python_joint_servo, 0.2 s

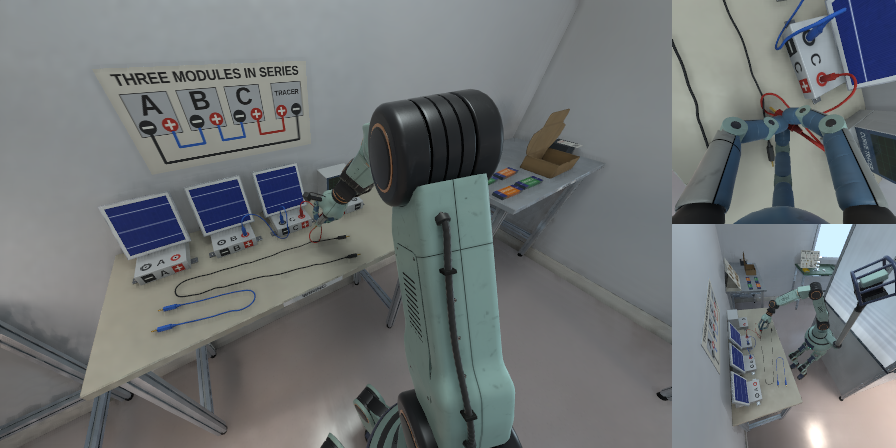R joints 35 15 104 51 38 -6, 503 -239 967, 55 9 -83, 38 -91 15, 0, tips 0 -3 140, 11 0 144, -10 3 143. Torso joints 183. Base. Camera 38 149 1443, 54 -55 -63, -71 -70 0
arm.servo_j([0.619, 0.256, 1.814, 0.896, 0.660, -0.108])
arm.gripper.move(0.000)
arm.move_thumb(0.000, -0.003, 0.140)
arm.move_index(0.011, 0.000, 0.144)
arm.move_middle(-0.010, 0.003, 0.143)
torso.move(0.183)
base.move(0.000, 0.000, 0.000)

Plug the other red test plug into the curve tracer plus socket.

arm.servo_j([0.663, 0.277, 1.783, 0.862, 0.542, -0.321])
arm.gripper.move(0.024)
arm.move_thumb(0.000, 0.012, 0.128)
arm.move_index(-0.021, -0.012, 0.117)
arm.move_middle(0.020, -0.011, 0.117)
